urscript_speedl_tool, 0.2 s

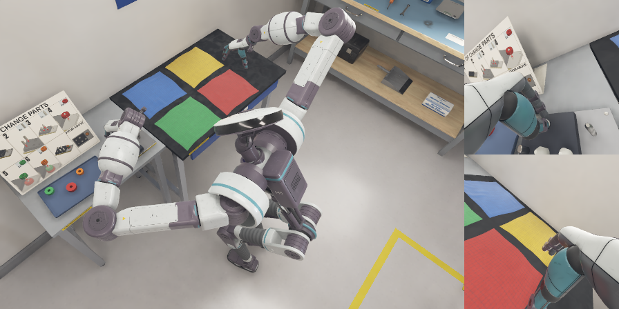R 97 1200 1405, 0 100 0, -87 0 49, 119, tips 21 -14 152, 30 130 154, 6 130 155. L -470 1258 867, -4 100 -3, 96 3 -28, 4, tips 21 -43 153, 30 -62 153, 5 -74 155. Base. Camera 2158, 6 84 54, 100 -7 0

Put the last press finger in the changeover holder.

speedl(in_tool([0.000, 0.000, 0.000, 0.00, 0.00, 0.00]), a=5) # right
rq_move(0) # right
set_thumb([0.000, 0.000, 0.000]) # right
set_index([0.000, 0.000, 0.000]) # right
set_middle([0.000, 0.000, 0.000]) # right
speedl(in_tool([-0.001, 0.001, 0.018, 0.00, 0.00, 0.00]), a=5) # left
rq_move(255) # left
set_thumb([0.000, 0.000, 0.000]) # left
set_index([0.000, 0.000, 0.000]) # left
set_middle([0.000, 0.000, 0.000]) # left
set_base([0.000, 0.000, 0.00])
